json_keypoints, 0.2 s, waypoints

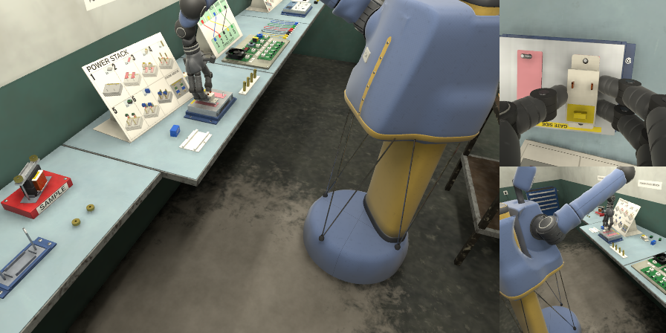R 776 -114 912, -22 1 -97, 42 90 -9, 28, tips 0 -27 176, 15 24 178, -15 24 178. Base. Camera 752 1184 1579, -10 -77 -63, -99 11 3
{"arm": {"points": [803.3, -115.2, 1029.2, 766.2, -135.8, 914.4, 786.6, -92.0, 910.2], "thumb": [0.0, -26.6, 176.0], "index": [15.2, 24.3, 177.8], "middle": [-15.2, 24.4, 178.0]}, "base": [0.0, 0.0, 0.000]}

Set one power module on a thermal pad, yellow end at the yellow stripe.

{"arm": {"points": [803.4, -115.3, 1019.3, 769.4, -129.4, 903.8, 783.8, -98.5, 900.9], "thumb": [0.0, -7.2, 168.8], "index": [15.2, 9.3, 172.8], "middle": [-15.2, 8.8, 172.5]}, "base": [0.0, 0.0, -0.001]}
